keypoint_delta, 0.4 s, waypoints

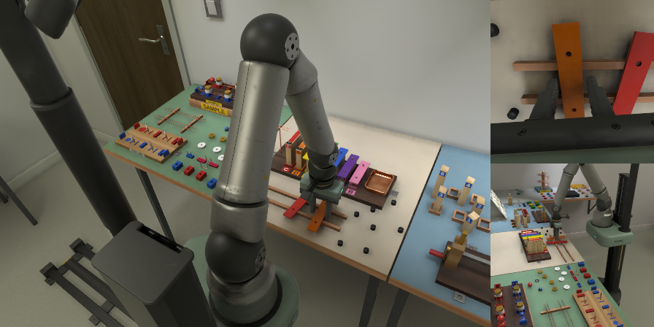R 130 784 667, 0 100 0, -86 0 51, 35. Base. Camera 810, -8 65 76, 99 12 0

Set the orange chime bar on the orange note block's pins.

R500488500490501505510501494 B500500500
